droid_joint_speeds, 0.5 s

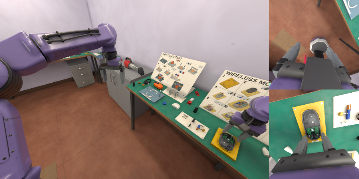R joints 133 74 50 99 -43 -109 94, 480 -422 872, 0 1 -100, 61 79 1, 47. L joints 152 24 36 75 3 -114 62, 529 229 1083, 0 0 -100, 0 -100 0, 94. Torso joints 606. Base. Camera 135 19 1337, 78 18 -59, 22 -97 0

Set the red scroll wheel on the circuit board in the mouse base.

[-0.19, -0.64, 0.14, -0.19, 0.18, 0.24, 0.21, 0.77, 0.00, 0.00, 0.00, -0.01, 0.01, -0.01, 0.00, 0.00, -0.003, 0.000, 0.000, 0.000]
